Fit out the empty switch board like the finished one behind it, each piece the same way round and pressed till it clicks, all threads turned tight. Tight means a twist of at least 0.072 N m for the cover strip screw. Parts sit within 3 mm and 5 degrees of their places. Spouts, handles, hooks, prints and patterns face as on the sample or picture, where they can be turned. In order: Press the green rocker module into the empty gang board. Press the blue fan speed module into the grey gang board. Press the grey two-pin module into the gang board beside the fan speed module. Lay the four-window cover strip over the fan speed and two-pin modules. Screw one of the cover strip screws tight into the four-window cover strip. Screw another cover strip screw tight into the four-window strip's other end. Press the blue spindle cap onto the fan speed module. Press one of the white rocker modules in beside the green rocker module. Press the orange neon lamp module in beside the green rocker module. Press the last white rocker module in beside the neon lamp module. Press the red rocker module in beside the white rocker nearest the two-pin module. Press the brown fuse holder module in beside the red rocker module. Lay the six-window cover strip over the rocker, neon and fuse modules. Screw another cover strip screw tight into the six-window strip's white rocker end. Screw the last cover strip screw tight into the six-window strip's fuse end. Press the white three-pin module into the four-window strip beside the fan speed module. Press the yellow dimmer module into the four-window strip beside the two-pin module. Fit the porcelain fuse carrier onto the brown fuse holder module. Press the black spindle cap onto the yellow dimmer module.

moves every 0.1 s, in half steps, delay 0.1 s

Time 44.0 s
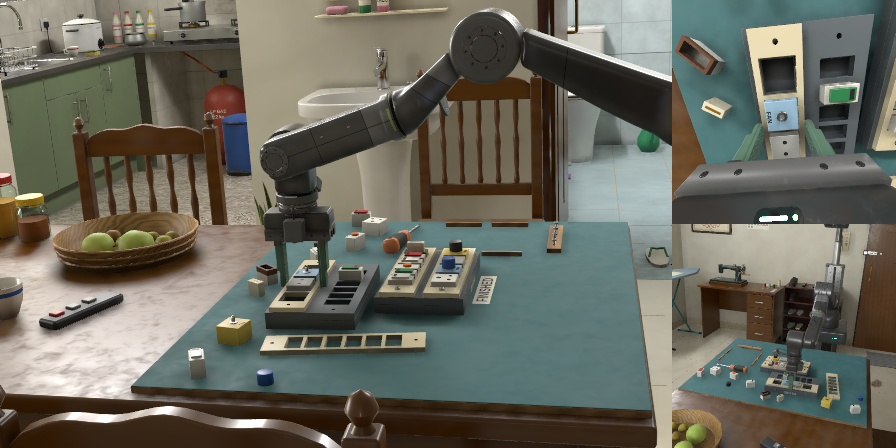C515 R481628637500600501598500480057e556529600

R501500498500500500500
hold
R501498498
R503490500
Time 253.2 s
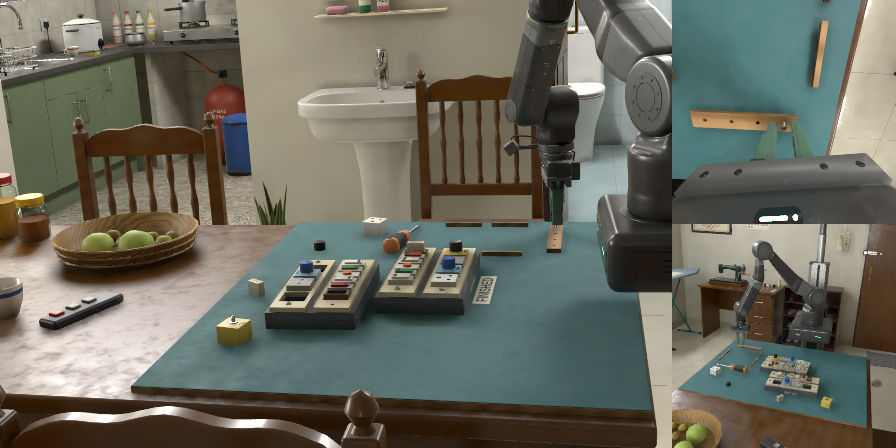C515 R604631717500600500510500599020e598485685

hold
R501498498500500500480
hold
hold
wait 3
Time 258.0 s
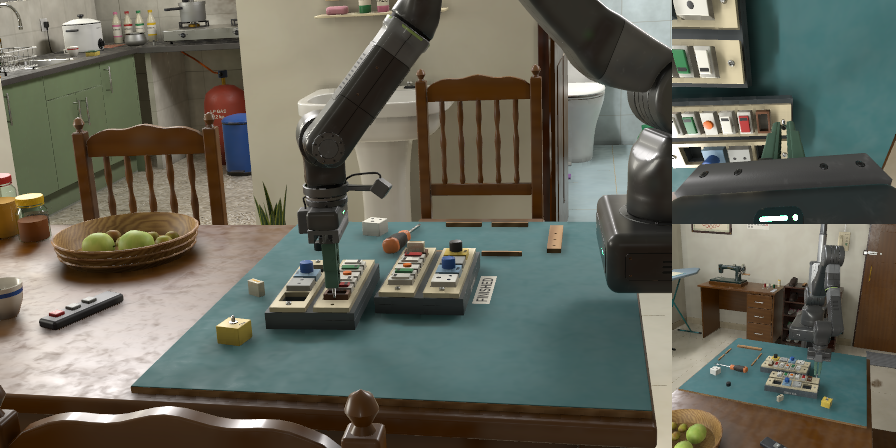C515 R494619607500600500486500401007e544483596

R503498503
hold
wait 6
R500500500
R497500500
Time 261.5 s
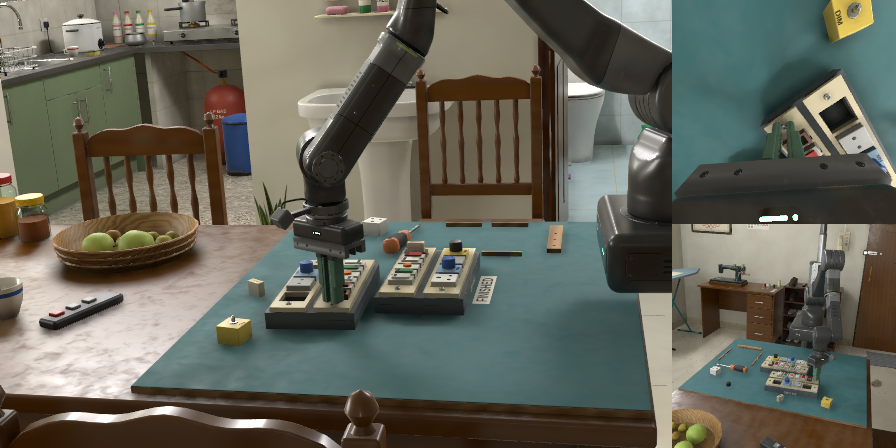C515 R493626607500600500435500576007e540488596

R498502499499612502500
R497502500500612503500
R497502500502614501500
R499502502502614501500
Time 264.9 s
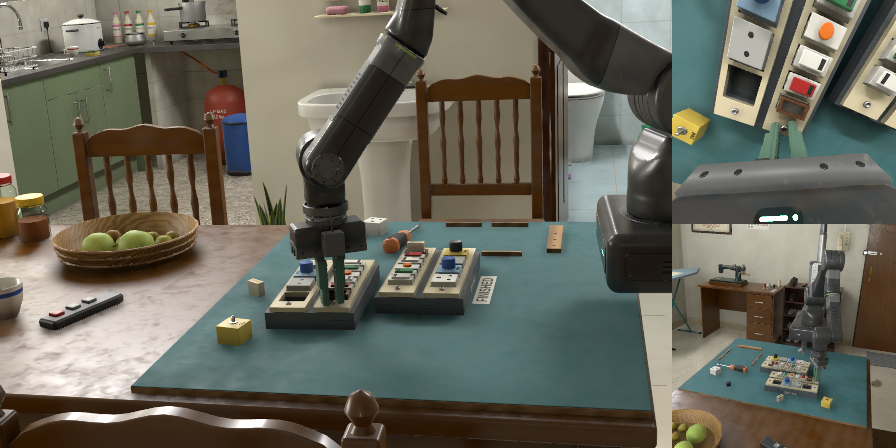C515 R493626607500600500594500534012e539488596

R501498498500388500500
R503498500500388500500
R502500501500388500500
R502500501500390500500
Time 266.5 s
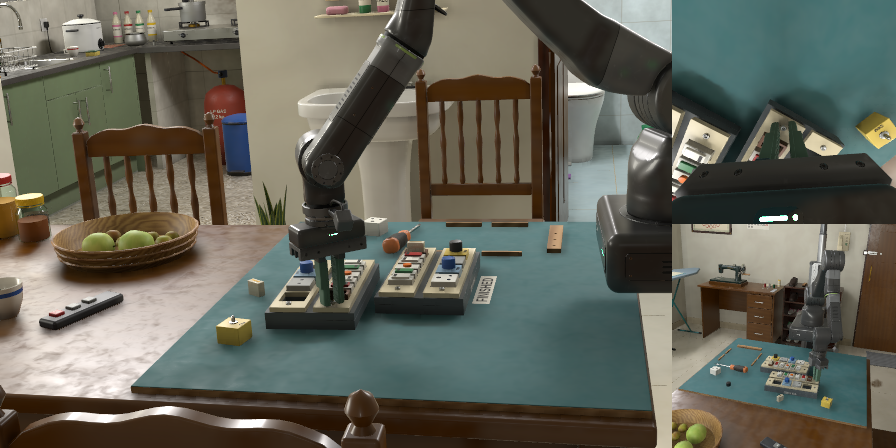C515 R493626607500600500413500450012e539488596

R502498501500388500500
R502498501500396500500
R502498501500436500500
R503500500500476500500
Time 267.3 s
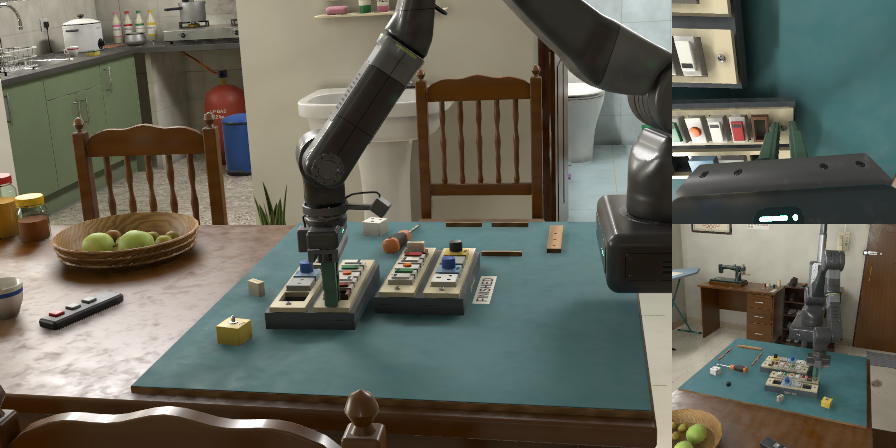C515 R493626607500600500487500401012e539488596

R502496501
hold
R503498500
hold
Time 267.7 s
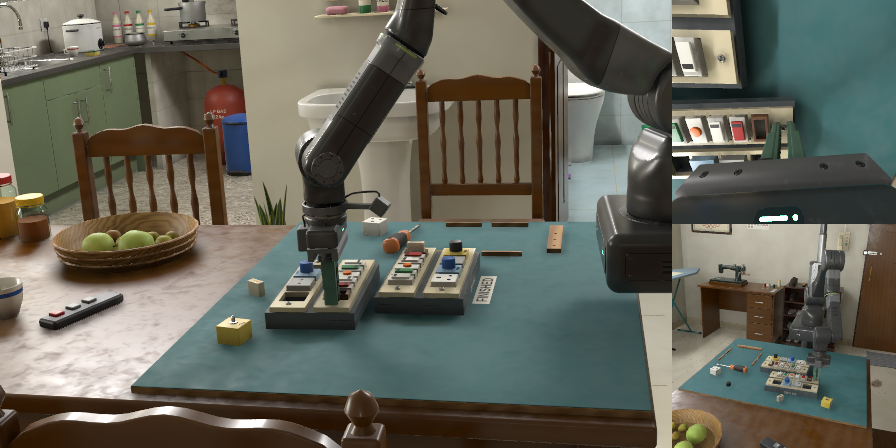C515 R493626607500600500486500401007e539488596

R503498500500506500500
R503498500500546500500
R503498500500588500500
R503498500500606500500
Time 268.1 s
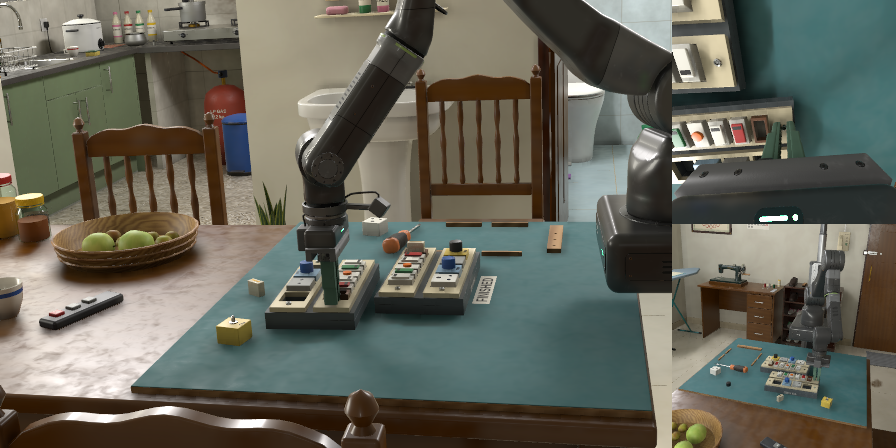C515 R493626607500600500472500404007e540488596

R503498500500610500500
R503498500500612500500
R503498500500612500500
R503498500500610500500
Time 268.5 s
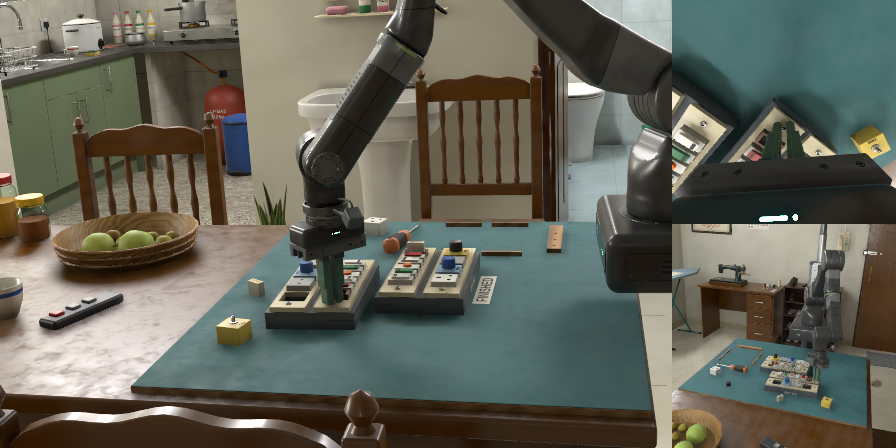C515 R493626607500600500411500454007e540488596

R503498500500610500500
R502498501500612500500
R500498500500612500500
R500498500500612500500
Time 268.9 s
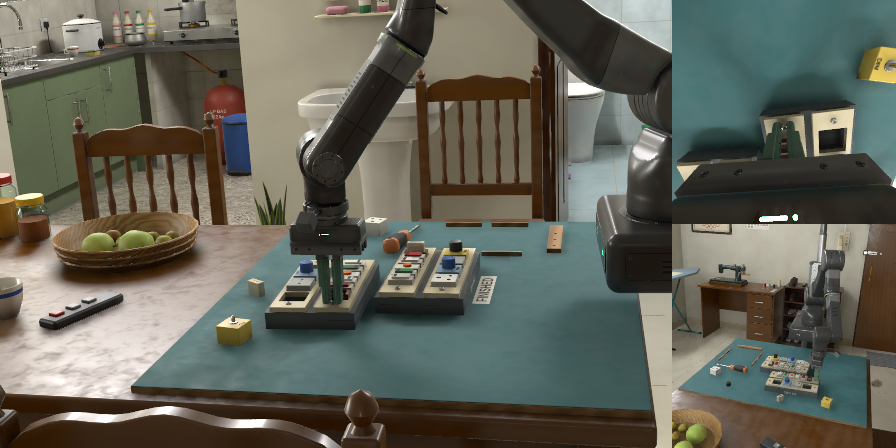C515 R493626607500600500406500534007e540488596

R500498500500612500500
R500498500500612500500
R500498500500610500500
R500498500500610500500
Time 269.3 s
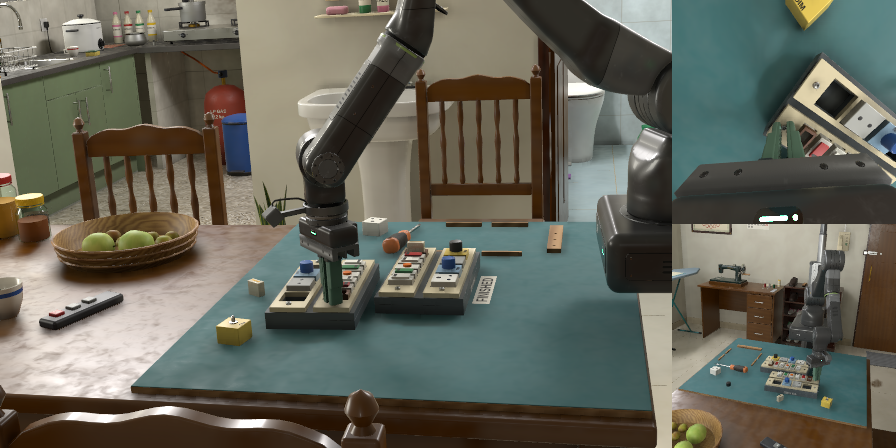C515 R493626607501600500462500592007e539488596

R500498500502612501500
R500498500502612501500
R500498500500610503500
R500498503499610502500
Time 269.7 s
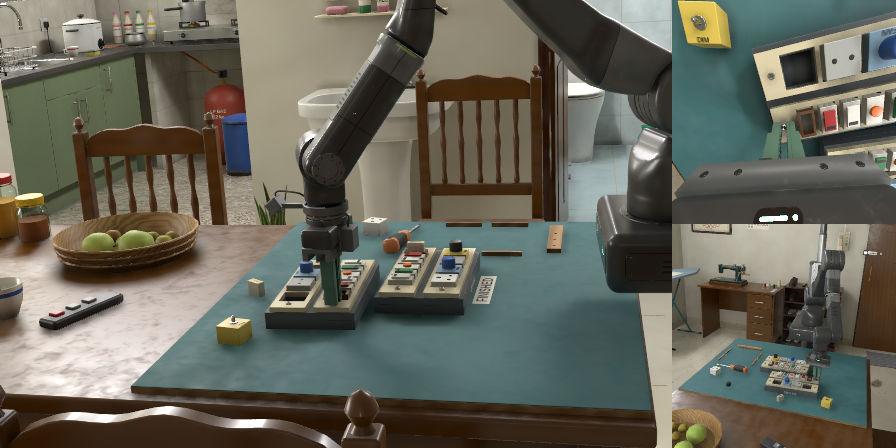C515 R493626607501600500542499591007e539488596

R500498503500612500500
R500498503500612500500
R500498503502612501500
R502498501502612501500
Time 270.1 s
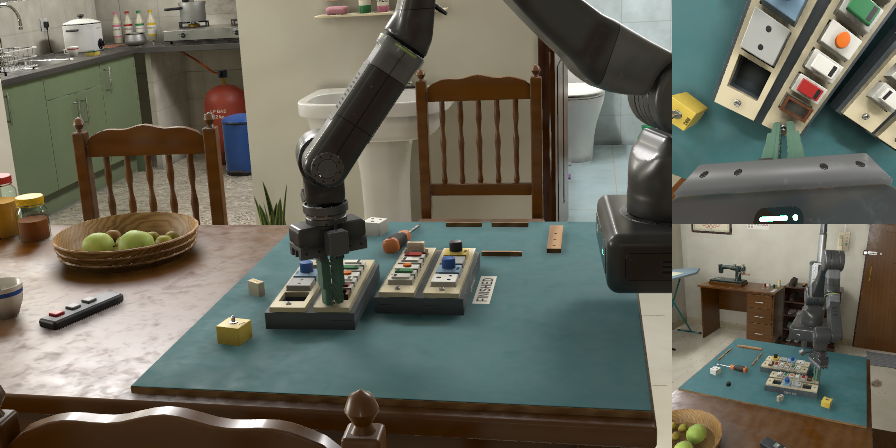C515 R493626607501600500595500531007e539488596

R502498501502610501500
R502498501500610500500
R502498501500612500500
R502498501500612500500
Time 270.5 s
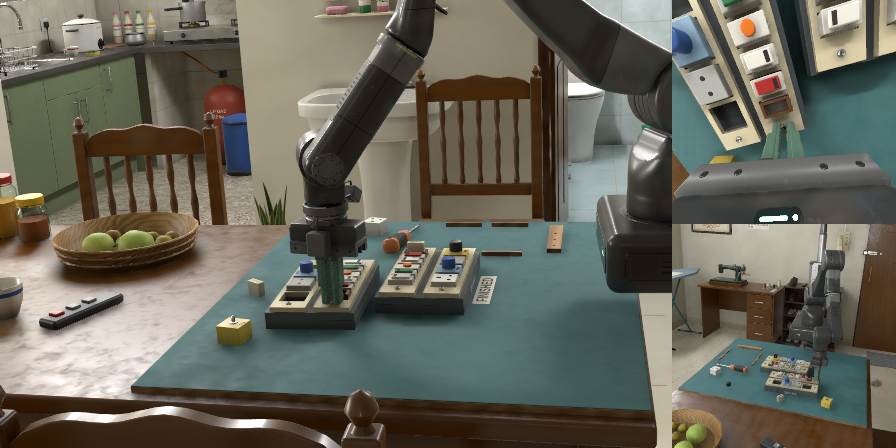C515 R493626607500600500587500451007e539488596

R503498503500604500500
R503498503500566500500
hold
hold
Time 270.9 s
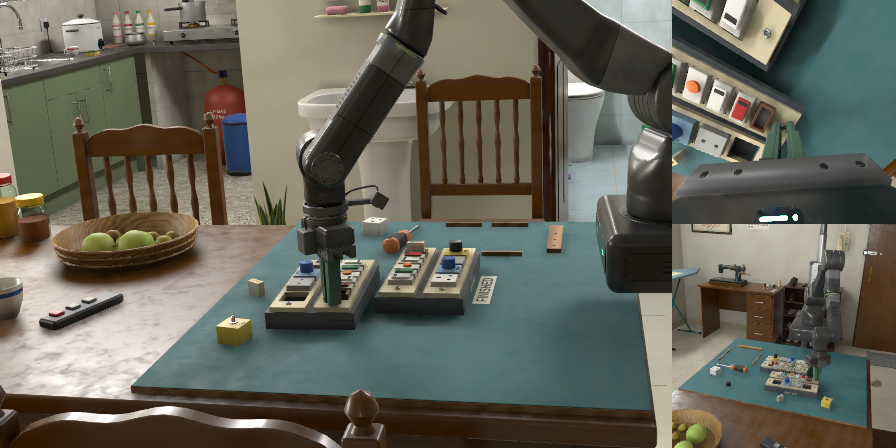C515 R493626607500600500535500406007e539488596

hold
R502498501500500500510
R502498501500500500505
hold
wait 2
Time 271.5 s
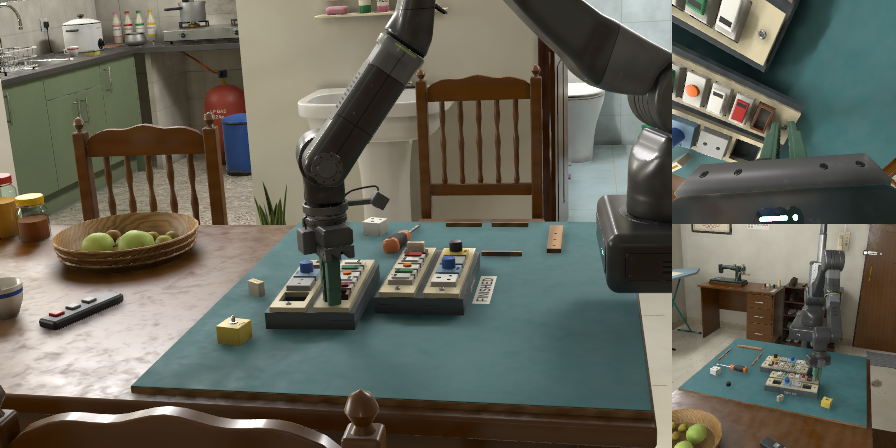C515 R493626607500600500534500406017e539488596

hold
R503498500
hold
R502498501500474500500
R502498501500430500500
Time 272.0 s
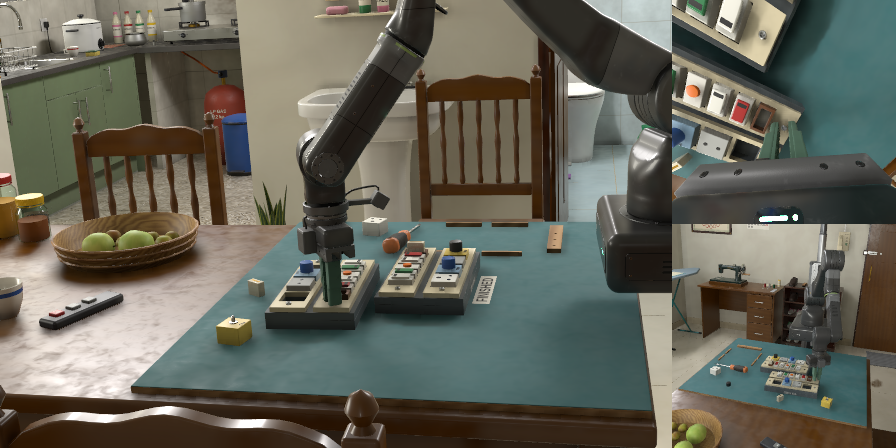C515 R493626607500600500536500407012e540488596

R502498501500400500500
R503498500500392500500
R503498500500390500500
R503500500499388502500
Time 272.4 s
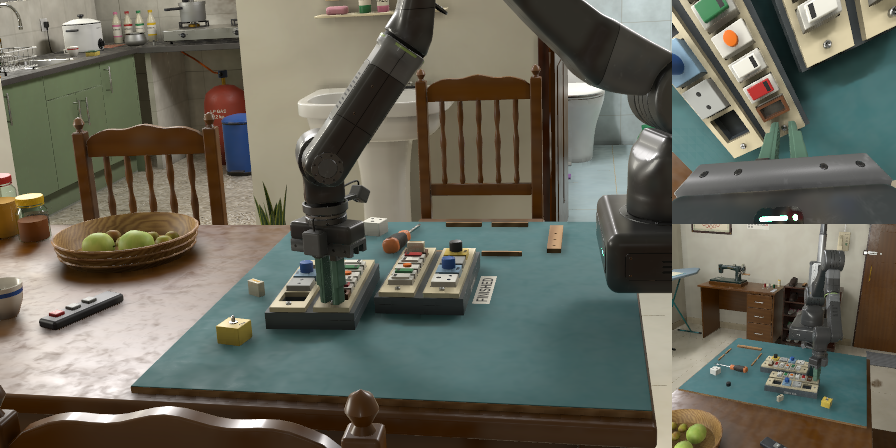C515 R493626607500600500588500453012e540488596

R502500501499388502500
R502498501500388500500
R502498501500388500500
R501498498500390500500
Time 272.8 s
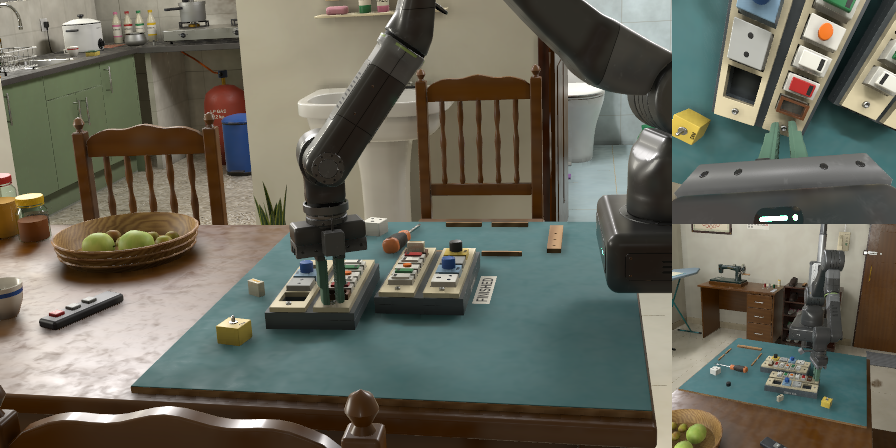C515 R493626607500600500594500534012e540488596

R502498501500390500500
R502498501500388500500
R502498501500388500500
R503500500500390500500
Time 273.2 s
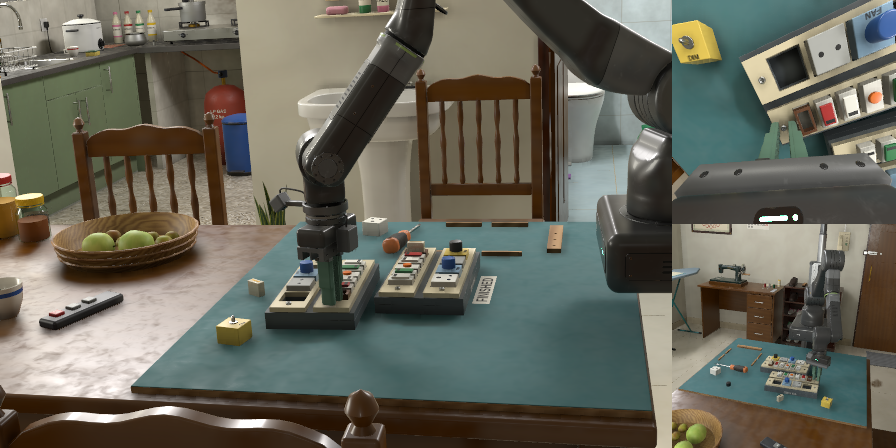C515 R493626607500600500538500592012e540488596

R503500500500390500500
R503498500500388500500
R502498501500388500500
R502498501500388500500
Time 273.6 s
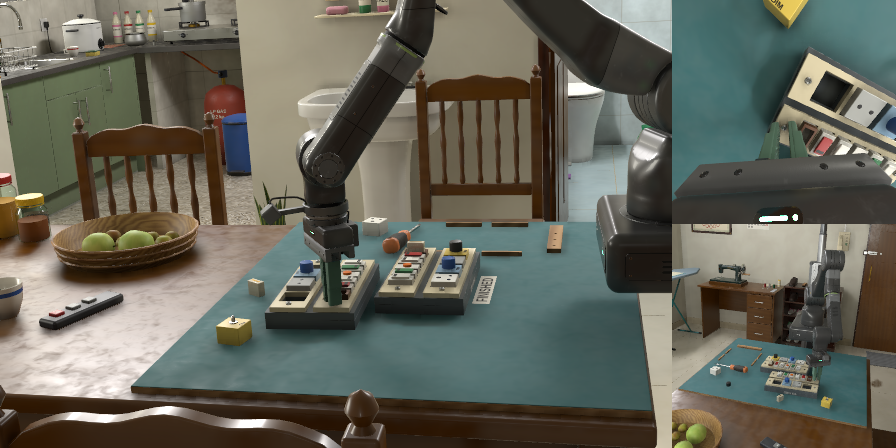C515 R493626607500600500458500591012e540488596

R502498501500388500500
R501498498499390502500
R501498498499390502500
R502498501500388500500
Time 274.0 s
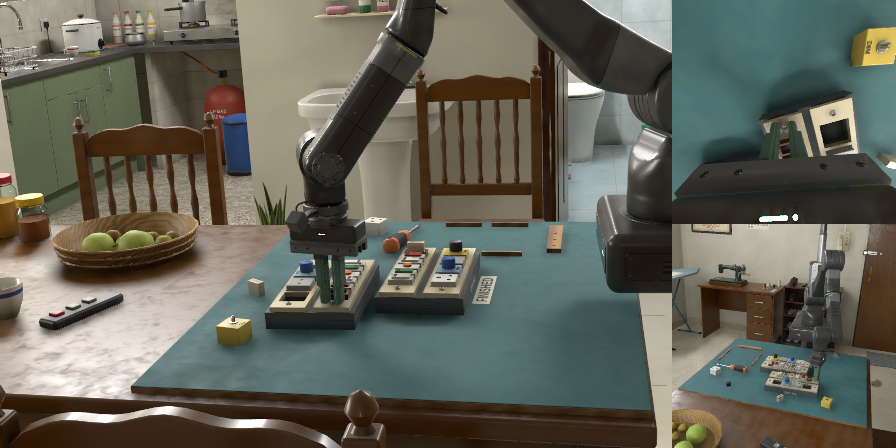C515 R493626607500600500405500531012e540488596

R502500501500388500500
R502500501500390500500
R502498501500390500500
R502498501500388500500
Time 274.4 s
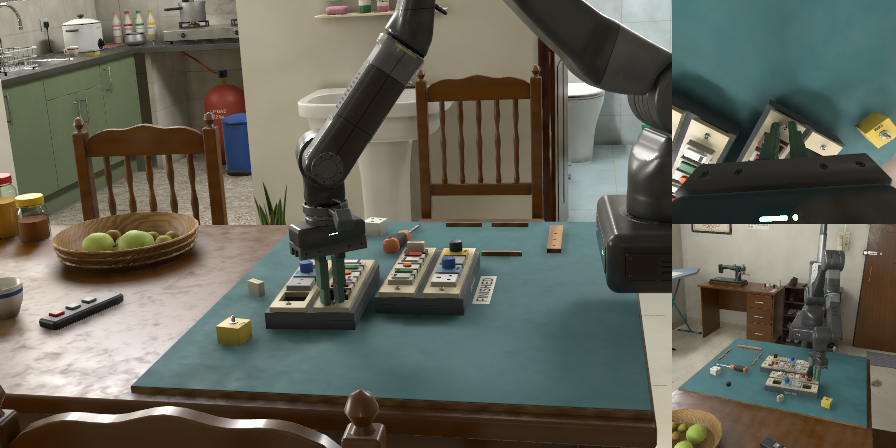C515 R493626607500600500413500451012e539488596

R503498500500388500500
R503498500499388502500
R502498501499414502500
R502500501500458500500
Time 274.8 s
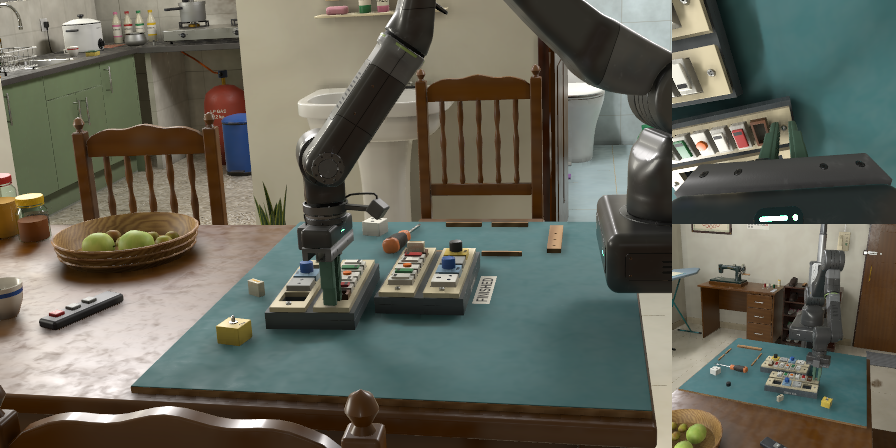C515 R493626607500600500476500403012e540488596

hold
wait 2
R502498501500500500488
hold
hold
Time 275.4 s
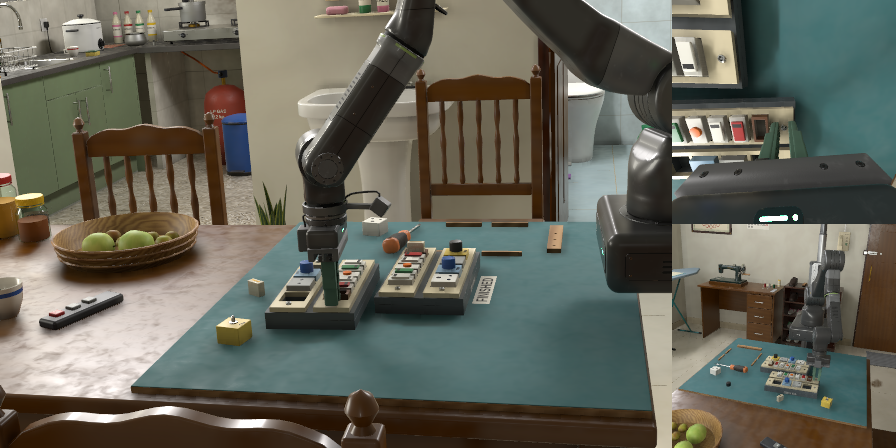C515 R493626607500600500487500401012e539488596

hold
hold
hold
R502500501500524500500
R502500501500568500500
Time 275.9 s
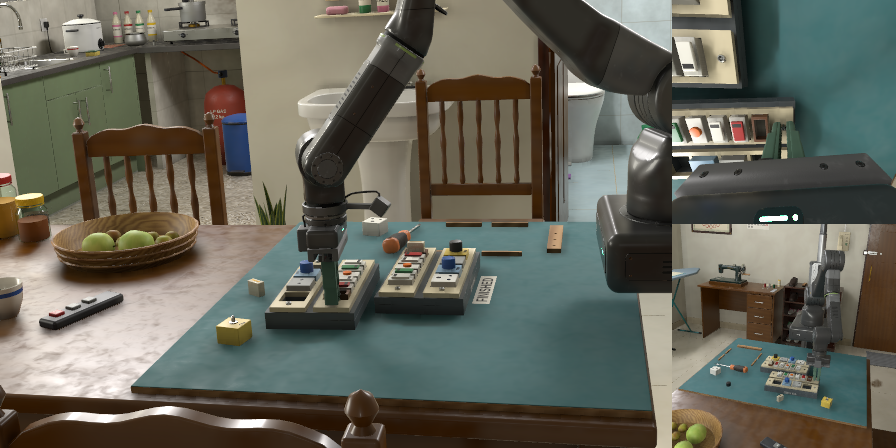C515 R493626607500600500486500401007e539488596

R502500501500600500500
R502500501502610501500
R502500501502612501500
R502500501500612500500
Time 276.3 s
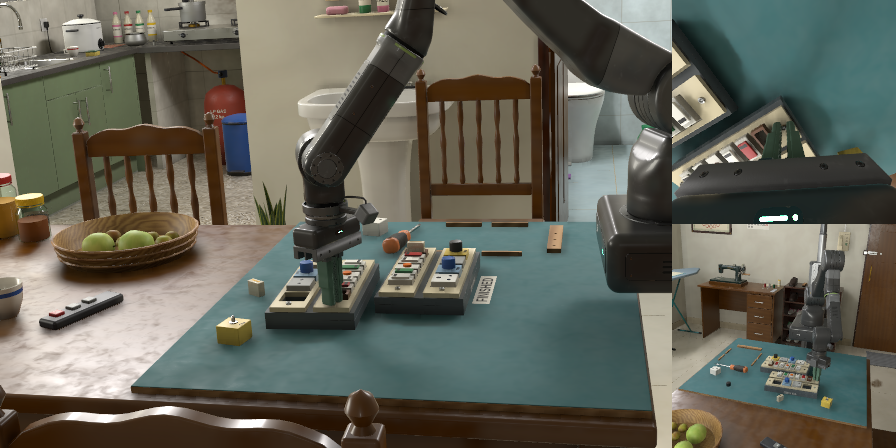C515 R493626607500600500430500429007e539488596

R502500501500612500500
R502500501500612500500
R502500501500610500500
R500498500500610500500
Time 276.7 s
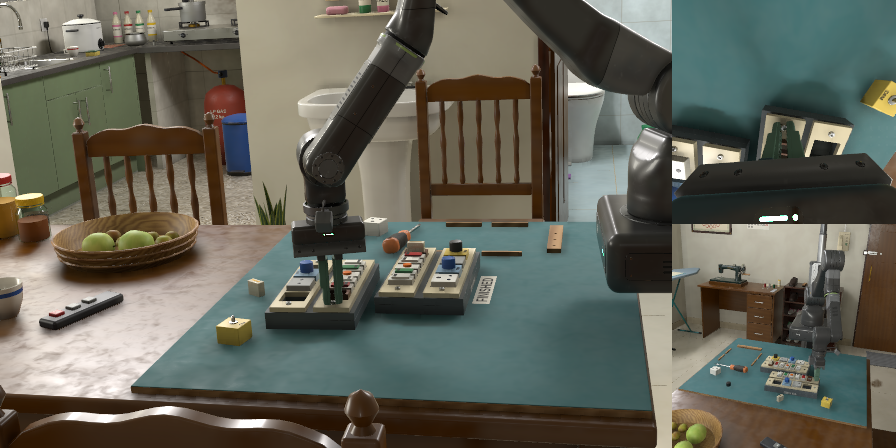C515 R493626607500600500400500504007e539488596

R500498500500612500500
R500498500500612500500
R500498500500610500500
R500498500500610500500
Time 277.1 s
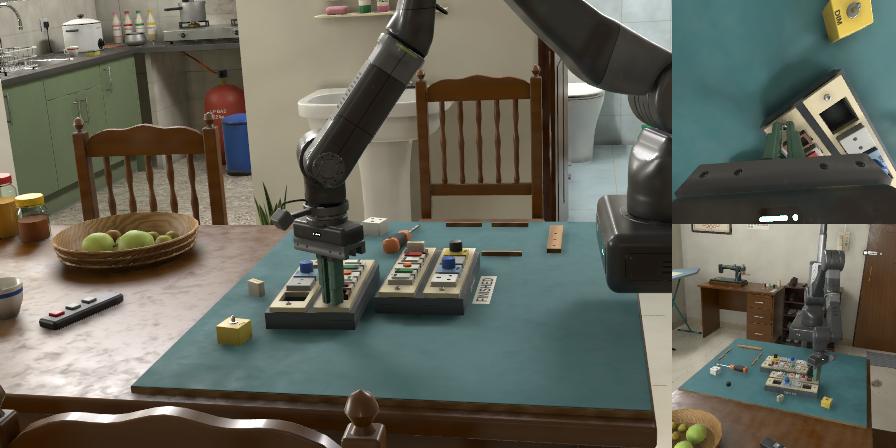C515 R493626607500600500435500576007e540488596

R500498500500612500500
R502498501500612500500
R502498501500612500500
R502498501500612500500
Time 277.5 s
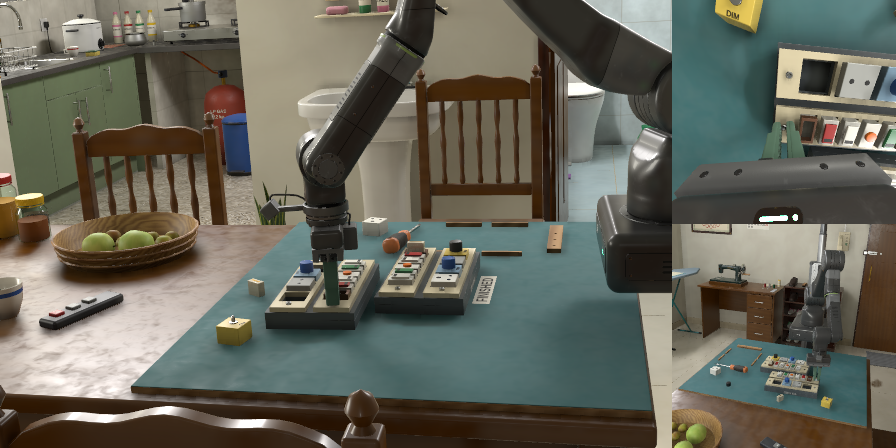C515 R493626607500600500512500599007e539488596

R502498501500610500500
R502498501502610501500
R502498501502612501500
R502498501500612500500
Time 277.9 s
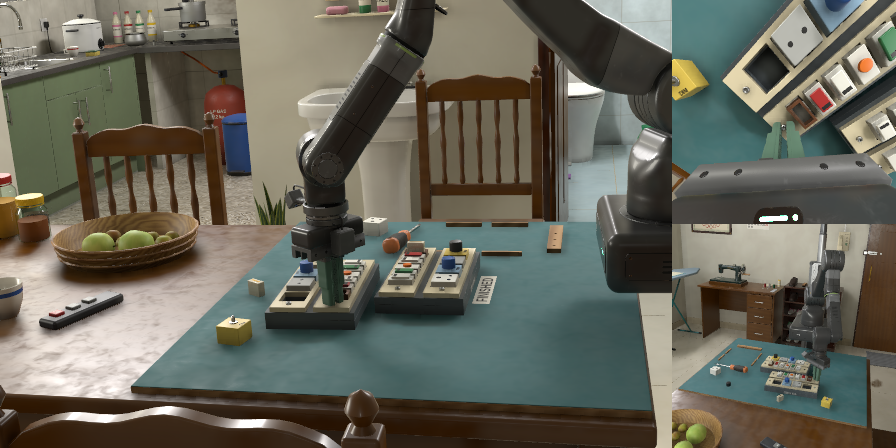C515 R493626607500600500581500558007e539488596

R502498501500612500500
R502498501500610500500
R502498501500610500500
R502498501500612500500
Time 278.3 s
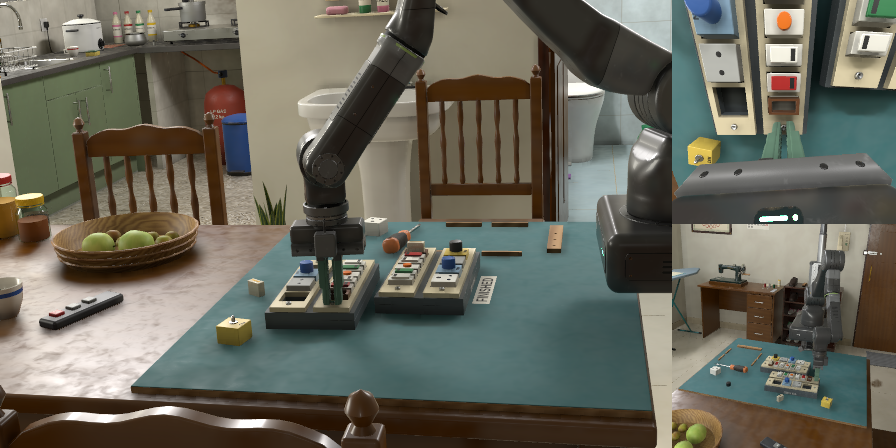C515 R493626607500600500598500480007e539488596

R502498501500612500500
R502498501500612500500
R502498501500586500500
R502498501500542500500
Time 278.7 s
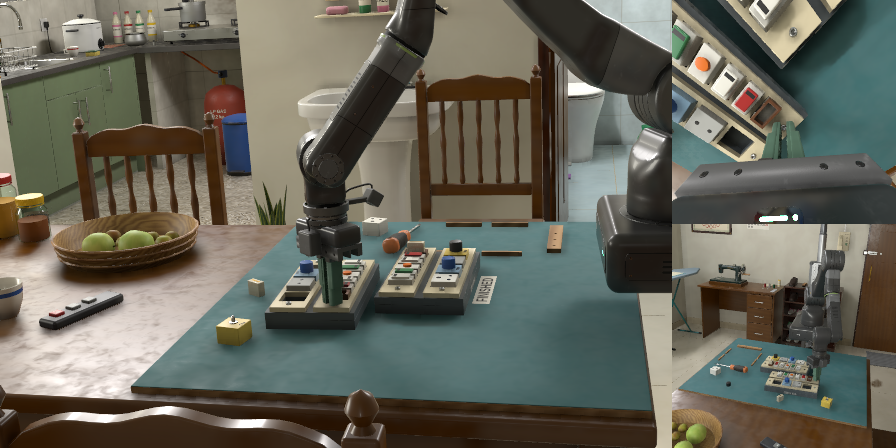C515 R493626607500600500551500414007e539488596

hold
hold
R502498501500500500510
R502498501500500500506
hold
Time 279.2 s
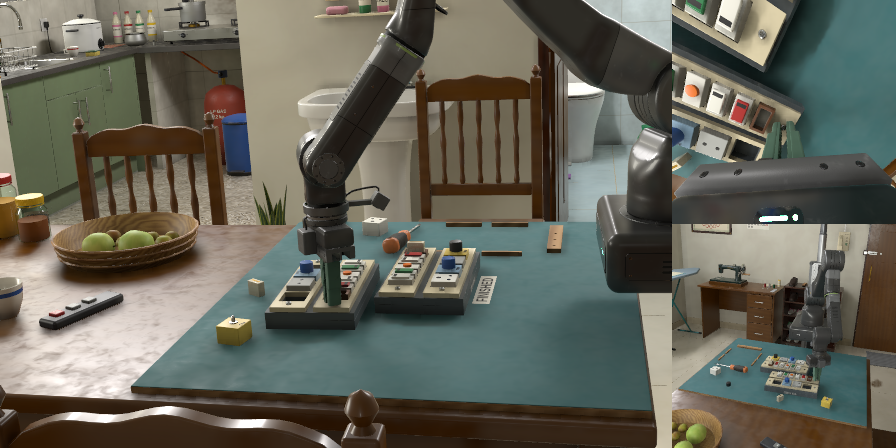C515 R493626607500600500534500406007e539488596

hold
hold
hold
R503498500500492500500
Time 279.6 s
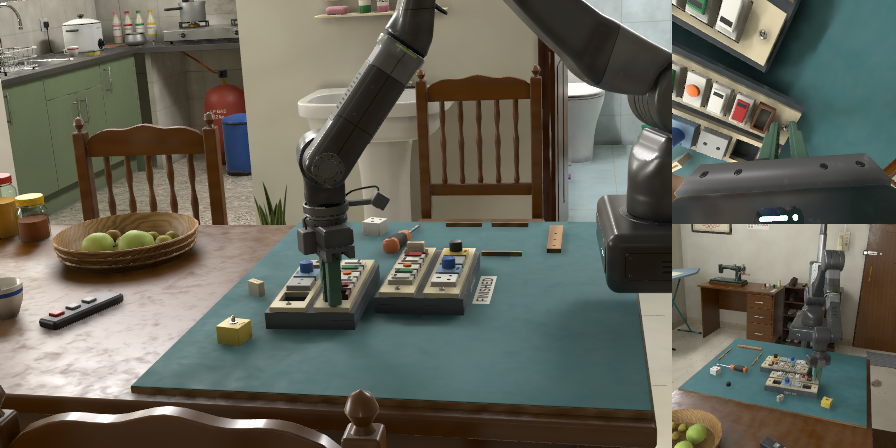C515 R493626607500600500534500406013e539488596

R503498500500454500500
R502498501500414500500
R502500501500394500500
R502500501500388500500
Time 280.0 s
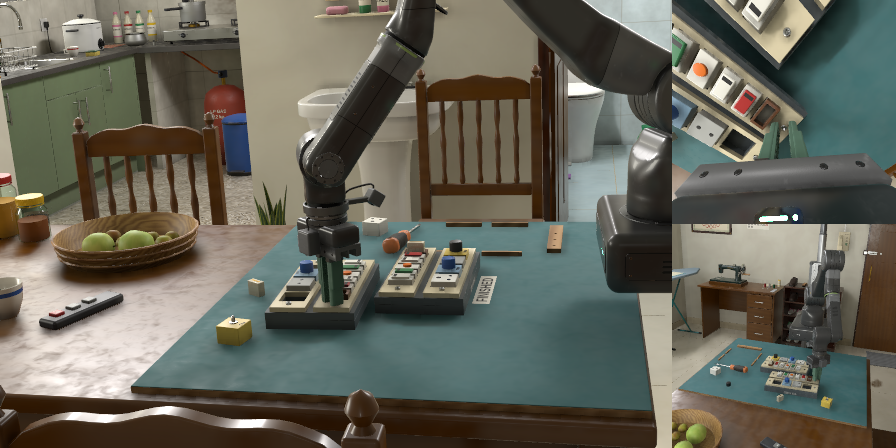C515 R493626607500600500563500422013e540488596

R503498500500388500500
R503498500500388500500
R502498501500388500500
R502498501500390500500
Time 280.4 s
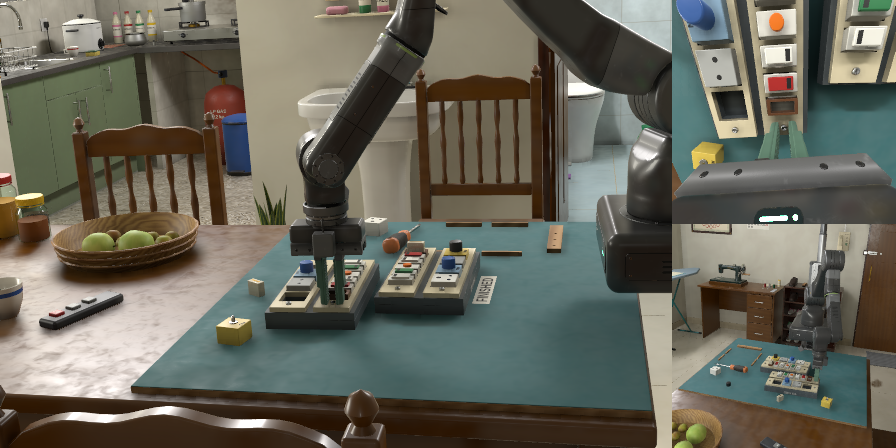C515 R493626607500600500600500494013e540488596

R502498501500390500500
R503498500500388500500
R503500500500388500500
R502500501500390500500
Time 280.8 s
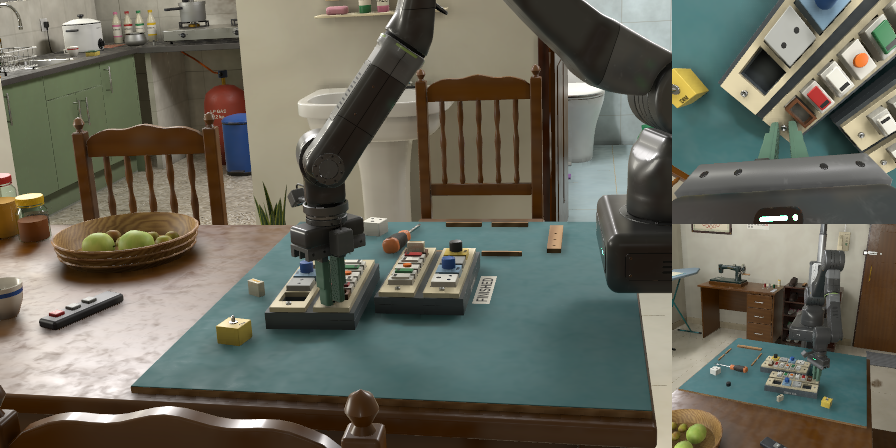C515 R493626607500600500572500569013e540488596

R502498501500390500500
R502498501500388500500
R503498500500388500500
R503498500500388500500
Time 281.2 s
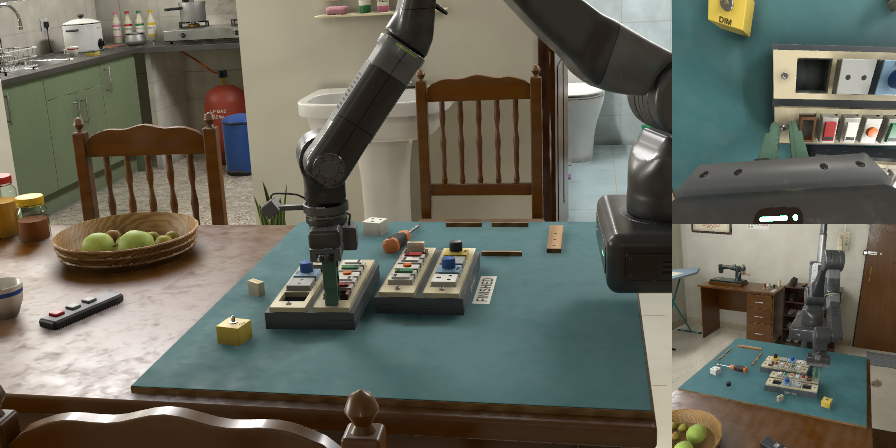C515 R493626607500600500498500600013e540488596

R500498500500388500500
R500500500500390500500
R502500501500390500500
R503498500500388500500
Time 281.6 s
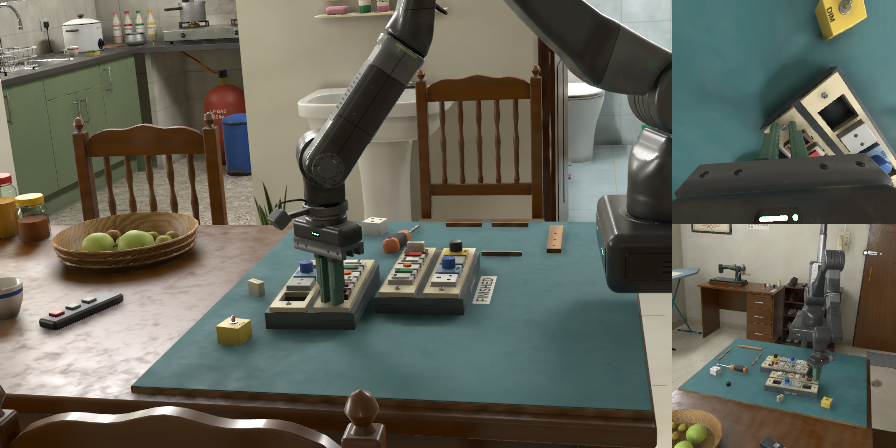C515 R493626607500600500425500566013e539488596

R503498500500388500500
R502498501500388500500
R502498501500390500500
R502498501500390500500
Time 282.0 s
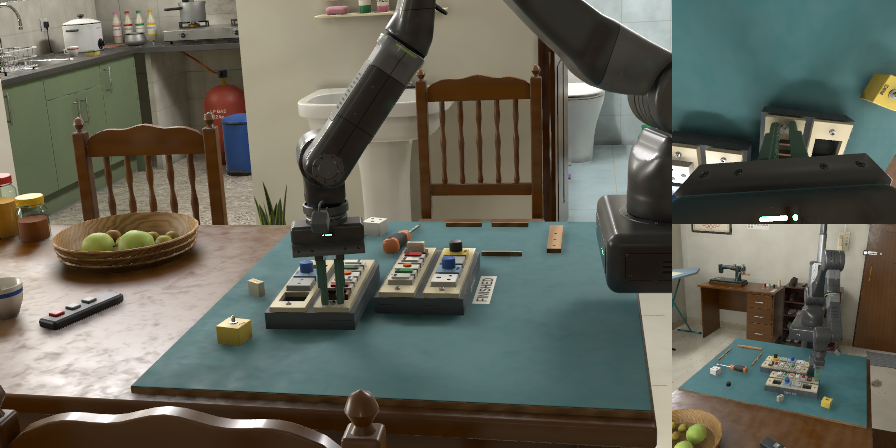C515 R493626607500600500401500489013e539488596

R503498500500388500500
R502498501500388500500
R502498501499388502500
R502500501499396502500
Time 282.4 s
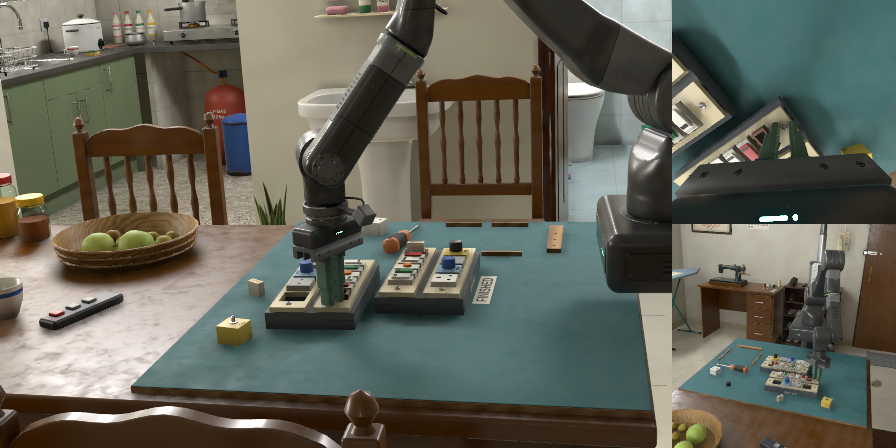C515 R493626607500600500441501419013e539488596

R503500500500436500500
R503498500500476500500
R500498500500496500500
R502498501
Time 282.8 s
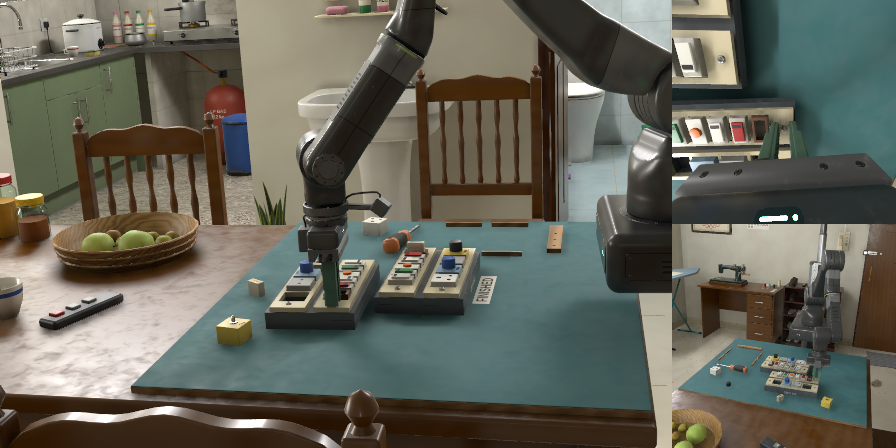C515 R493626607500600500487500401013e540488596

R502500501500502500487
hold
hold
hold
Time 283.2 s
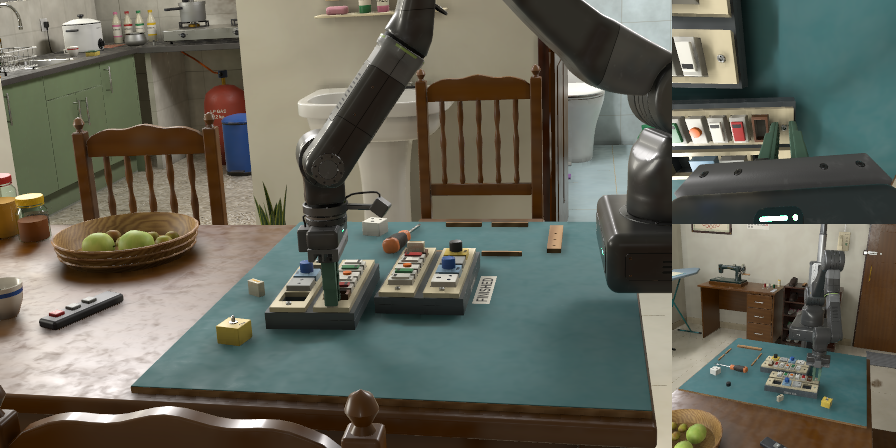C515 R493626607500600500486500401013e539488596

hold
hold
R503498500500506500500
R503498500500546500500
R503498500500588500500
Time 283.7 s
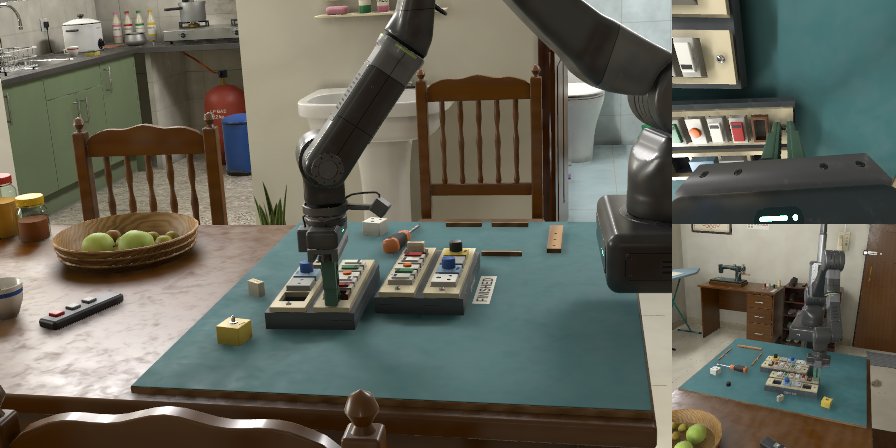C515 R493626607500600500484500401007e539488596

R502498501500606500500
R502498501500610500500
R503498500500612500500
R503498500500612500500
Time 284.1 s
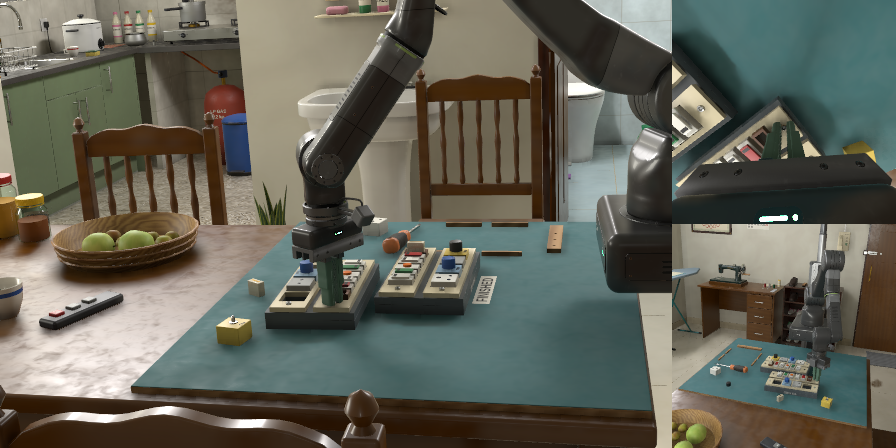C515 R493626607500600500423500436007e539488596

R503498500500610500500
R503498500500610500500
R502498501500612500500
R500498500500612500500
